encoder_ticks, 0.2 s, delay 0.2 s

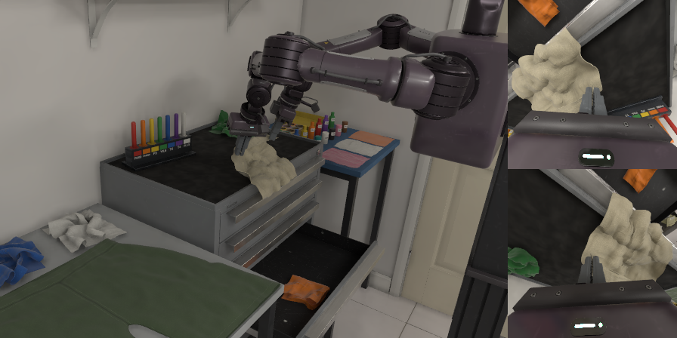R joints 100 26 -113 85 -58 -2 111, 613 -96 1056, 32 10 -94, -61 78 -12, 2. L joints 97 27 -107 84 -61 -5 108, 613 95 1056, 32 -11 -94, 61 78 12, 3. Torso joints 863. Base. Camera -101 1172 1545, 48 -79 -39, -84 -54 7
3191,2342,761,3010,1393,2021,3308,2,3149,2355,826,2999,1356,1992,3275,3,863,0,0,2048

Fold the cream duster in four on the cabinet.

3179,2301,763,2913,1385,2077,3268,0,3142,2310,826,2899,1345,2043,3233,3,863,0,0,2048
